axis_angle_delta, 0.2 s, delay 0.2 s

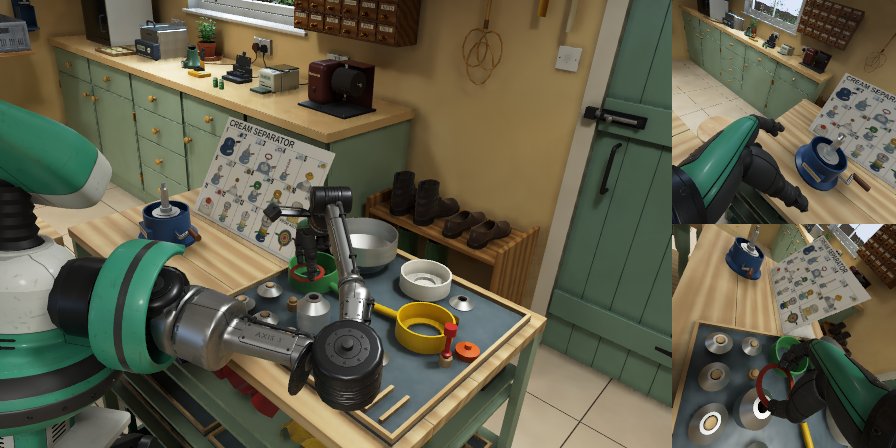R 406 -372 137, -1 0 -100, 91 40 -1, 52, tips 14 13 125, 24 78 126, 6 81 126, -10 43 57, -22 42 52. L 577 242 171, 25 -78 -57, -95 -31 1, 96, tips 15 12 123, 23 -106 124, 6 -106 125, -10 -40 66, -21 -39 60. Base. Camera -562 -569 738, 88 13 -45, 17 -98 5

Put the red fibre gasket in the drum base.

right position: 4.5 7.2 1.3; rotation: 0.42 -0.91 -0.08 0.3; gripper: 3.7; thumb: 0.3 3.8 -1.1; index: -0.2 -1.8 -0.4; middle: 0.0 -2.0 -0.6; ring: 0.0 0.0 0.1; little: 0.0 0.0 0.0
left position: 0.0 0.0 0.0; thumb: 0.0 0.0 0.0; index: -0.1 0.0 0.0; middle: 0.0 0.0 0.0; ring: 0.0 0.0 0.0; little: 0.1 0.0 0.0
base: 0.0 0.0 0.0
